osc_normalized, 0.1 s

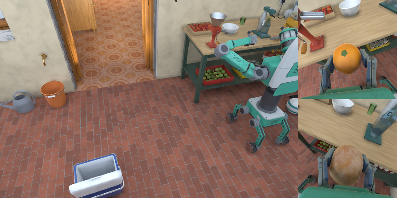R 434 -189 932, 80 17 -57, 21 -98 0, 65. L 435 186 933, 80 -17 -57, -21 -98 0, 63. Base. Camera -1209 1560 1969, 71 -18 -68, -25 -97 -1

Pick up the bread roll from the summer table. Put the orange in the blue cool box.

[0.000, 0.000, 0.000, 0.000, 0.000, 0.000, -0.12, 0.000, 0.000, 0.000, 0.000, 0.000, 0.000, 0.07, 0.000, 0.000, 0.000]
